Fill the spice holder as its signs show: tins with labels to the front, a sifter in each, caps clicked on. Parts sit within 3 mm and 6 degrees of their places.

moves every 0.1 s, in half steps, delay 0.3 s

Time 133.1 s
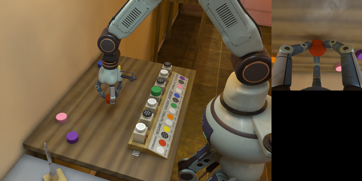C538 R481661440499600501425500434035t500476646i523513646m477513646e542536434

R554470416
R553470418
R553468418
R551472421
R543476430
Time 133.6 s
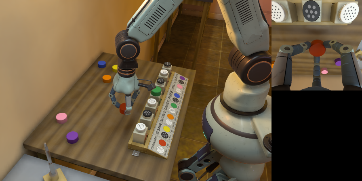C538 R494654419499600501425500434035t500476646i523513646m477513646e553528427

R532486449
R520494468
hold
R500500496t500522489i469485482
R500502500498500499500
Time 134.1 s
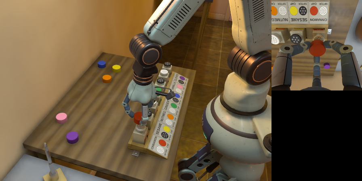C538 R506648401499600501425500434035t500476646i523513646m477513646e564523422

R500500500
R500500500
R500502500i469484481m531483481
R500514500
R502524501
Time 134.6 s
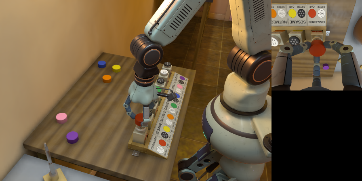C538 R507648400499600500425499434035t500476645i523514646m477513646e564523422

R502530501
R500530500
R500528500
R500526500
R500526500
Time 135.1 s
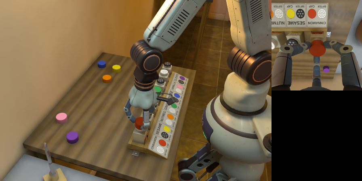C538 R507654400500600500425500434035t500476645i523514646m477513646e560525420

R500526500
R500528500t500523489i469484481m531484481
R500530500t500524488i470482482m531483481
R500528500
hold
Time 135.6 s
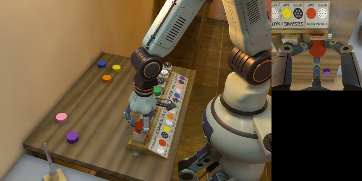C538 R507658400499600500425499434035t500476645i523513645m477513645e557526419

hold
hold
R500516500t500517493i477487489m522487489
R500506500t500505498i493496498m507496498
R500504500t500499500i501500500m499500500
R500502500t500497500i502501500m498501500
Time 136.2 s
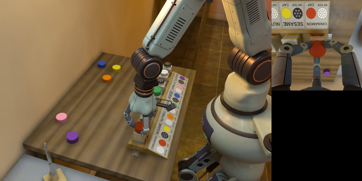C538 R507658400499600500425499434035t500476645i523513645m478513645e556527419

R500486500t500495500i504502500m496502500
R501470498t500487501i509506501m490505501
R509468496t500488501m491505501
R521478492t500492501i505503501
R533490488
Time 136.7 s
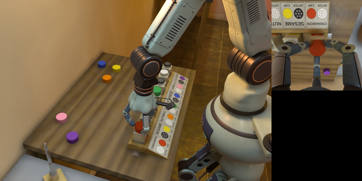C538 R507656400499600500425499434044t500471645i527515645m474515645e558526420

R540498485
R532506487
R520512491499502497500
R508520495
R503524499
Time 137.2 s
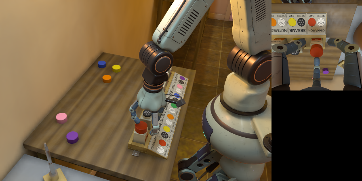C538 R515652397499600500425499434062t500461646i534519646m466519646e565522420

R504530500
R504534500m500501503
R504532500m499502505
Rm499502507
Rm498503508
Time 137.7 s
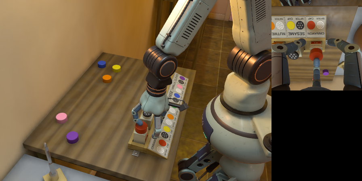C538 R515655397497600500424498435062t500461646i534519646m466519642e564523420

Rm498503508
R507526500m497504509
R507508500m496504509
R506490499m496505508
R493486500m496504506
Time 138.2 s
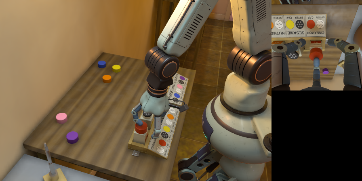C538 R515655397495600500424497435061t500461646i534519646m468518643e564523420

R475486503
R446484507m501499497
R419488509m503497495
R401498512
R392508511
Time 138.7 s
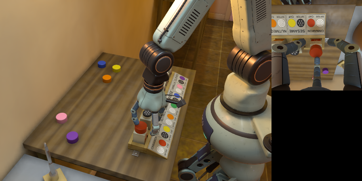C538 R512651397500600500424500435065t500461646i534519646m463523652e565523420

R392518511
R397524511501498503500
R396532513
R397536511
R399542511
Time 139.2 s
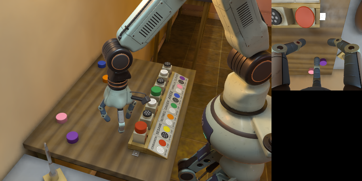C538 R482653400501600500425500434062t500461646i534519646m466520647e545534418

R402546510
R407544510
R415540508
R437528506
R460516504
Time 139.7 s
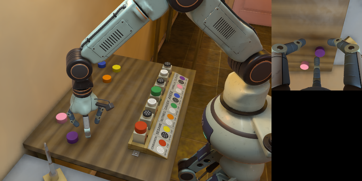C538 R458663403501600500425500434062t500461646i534519646m466520647e529548418

R483504501
hold
R500500500
hold
R500504500t500504500i496498500m505497500
